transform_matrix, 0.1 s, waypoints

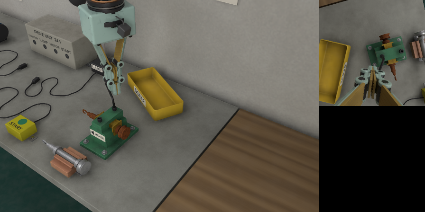R 587 594 935, 1 0 -100, -40 -92 0, 0. Camera 1135 34 1482, -45 64 -62, 82 58 1
matrix: 0.919 -0.395 0.013 0.587 -0.395 -0.919 -0.002 0.594 0.013 -0.003 -1.000 0.935; gripper: 0.000

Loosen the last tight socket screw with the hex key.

matrix: 0.935 -0.355 -0.004 0.580 -0.355 -0.935 0.002 0.588 -0.004 0.000 -1.000 0.935
